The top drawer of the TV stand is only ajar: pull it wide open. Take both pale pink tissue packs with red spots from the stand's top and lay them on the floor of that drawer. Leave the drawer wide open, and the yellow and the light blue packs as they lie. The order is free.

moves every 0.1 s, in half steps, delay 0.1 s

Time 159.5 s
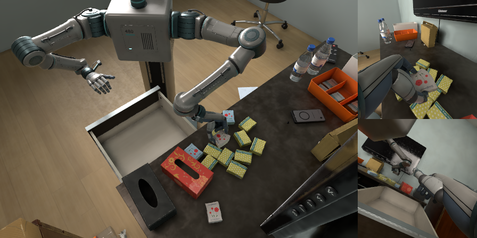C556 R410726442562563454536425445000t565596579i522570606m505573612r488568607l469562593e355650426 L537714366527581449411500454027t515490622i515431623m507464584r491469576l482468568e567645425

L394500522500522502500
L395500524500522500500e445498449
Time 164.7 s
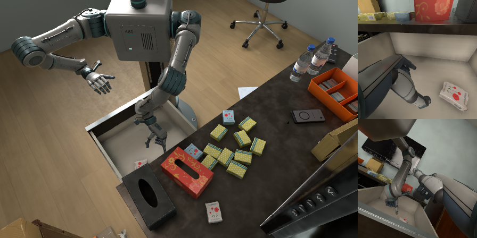C556 R410727442562563454536425445000t565596579i522570606m505573612r488568607l469562593e355650426 L465772384478581447408500538055t515503622i515402620m507463586r492469578l482468570e492666399

L502394500498514500500
L502392498498516500500
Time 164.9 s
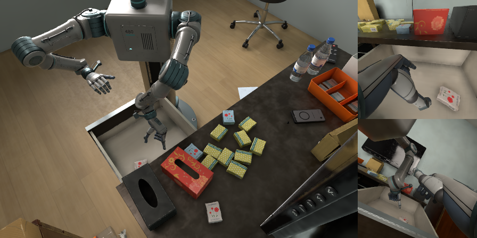C556 R410727442562563454536425445000t565596579i522570606m505573612r488568607l469562593e355650426 L465760384474581447410499543057t515505622i515401620m507463586r492469578l482468570e494656398

L501394496498516502500
L507394493498516502500
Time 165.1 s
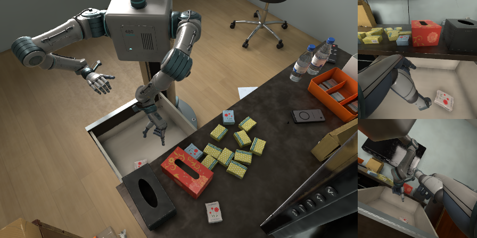C556 R410727442563563454536425445000t565596579i522570606m505573612r488568607l469562593e355650426 L466748384471581449412499548057t515505622i515401620m507463586r492469578l482468570e497644398

L515394485496518503500
L525402473496520503500
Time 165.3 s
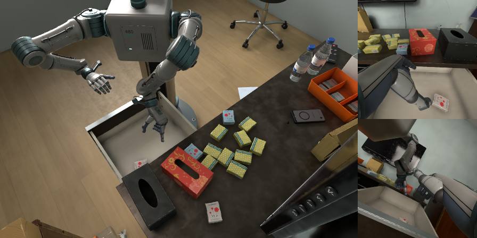C556 R410727442563563454536425445000t565596579i522570606m505573612r488568607l469562593e355650426 L466736383467580450416499554057t515505622i515401620m507463586r492469578l482468570e502633400

L541412458496520503500
L557428444496520503500
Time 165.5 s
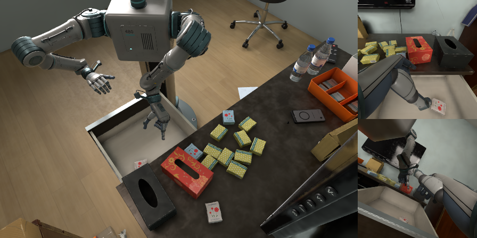C556 R410727442563563454536425445000t565596579i522570606m505573612r488568607l469562593e355650426 L469726379462579452420499560057t515505622i515401620m507463586r492469578l482468570e511623404

L567448434498520502500
L572470429498518502500
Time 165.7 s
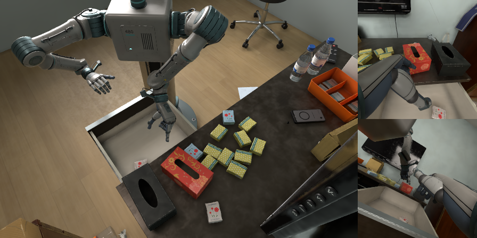C556 R410727442563563454536425445000t565596579i522570606m505573612r488568607l469562593e355650426 L476718373458578454425498566057t515505622i515401620m507463586r492469578l482468570e524615410

L575484424496516503500
L578494420496516503500
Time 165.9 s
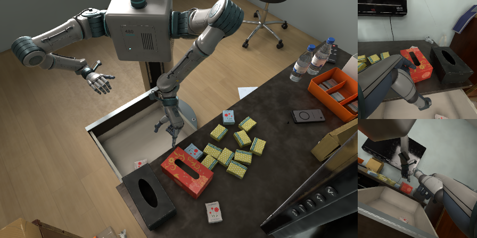C556 R410727442562563454536425445000t565596579i522570606m505573612r488568607l469562593e355650426 L486715363453577457431498572057t515505622i515401620m507463586r492469578l482468570e542613419

L580500419498516502500
L579500422498514502500
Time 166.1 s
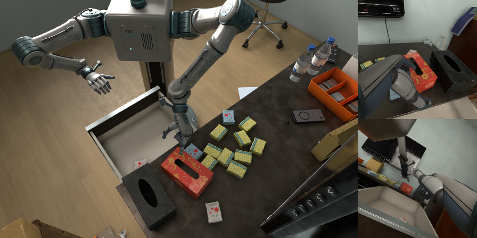C556 R410727442562563454536425445000t565596579i522570606m505573612r488568607l469562593e355650426 L495715354450577460435498576057t515505622i515401620m507463586r492469578l482468570e550615423

L579500422498514502500
L579500422498516502500
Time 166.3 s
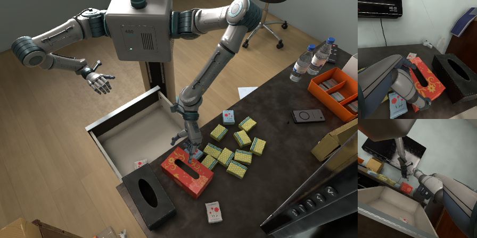C556 R410727442562563454536425445000t565596579i522570606m505573612r488568607l469562593e355650426 L503715345447576462440498580057t515505622i515401620m507463586r492469578l482468570e556618426

L579500422496516503500
L579500422496514503500
